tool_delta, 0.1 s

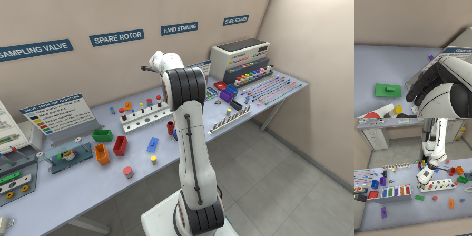R -63 543 818, 1 100 -1, 33 1 94, 31, tips 31 40 177, 30 91 178, 6 95 178, -14 57 94, -31 55 84. Base. Head -32 45. Camera 702, 0 71 71, 100 0 0

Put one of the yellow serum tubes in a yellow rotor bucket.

R501502501500501499501t500500500i500500499r500500500l500501500 B500500500
